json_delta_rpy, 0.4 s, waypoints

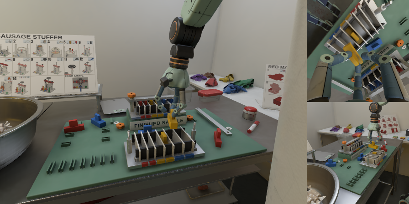R 372 23 1011, 5 11 -99, 99 15 7, 29, tips 0 -25 146, 15 9 144, -22 13 146. Base. Camera -62 267 1225, 86 -36 -35, -38 -92 2

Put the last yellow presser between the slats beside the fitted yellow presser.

{"arm": {"position": {"x": -23.6, "y": 70.9, "z": -19.3}, "rotation": {"roll": 0.9, "pitch": 0.2, "yaw": 13.2}, "grip": 0.11, "thumb": {"thumb_x": 0.0, "thumb_y": 4.9, "thumb_z": -1.6}, "index": {"index_x": -0.1, "index_y": -0.2, "index_z": -0.4}, "middle": {"middle_x": 4.3, "middle_y": -5.8, "middle_z": -2.1}}, "base": {"forward": 0.3, "left": 0.3, "turn_left": 0.0}}
